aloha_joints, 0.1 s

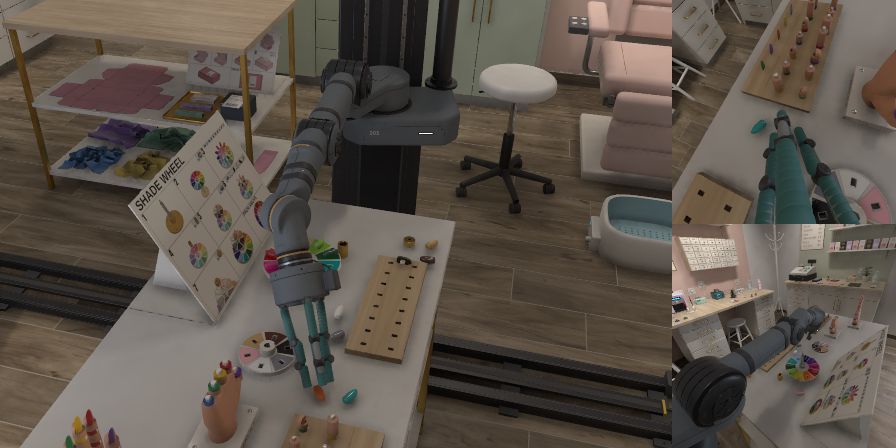R joints 39 -25 85 21 22 46 -92, 889 -155 49, 66 21 -72, 60 -72 34, 32. Torso joints 703. Base. Camera 1769 -139 985, -82 1 -57, 1 100 1
[0.674, -0.443, 1.485, 0.359, 0.384, 0.807, -1.608, 0.25, 0.703, 0.000, 0.000, 0.000]

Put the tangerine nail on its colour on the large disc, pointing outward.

[0.682, -0.455, 1.496, 0.353, 0.394, 0.784, -1.604, 0.25, 0.703, 0.000, 0.000, 0.000]
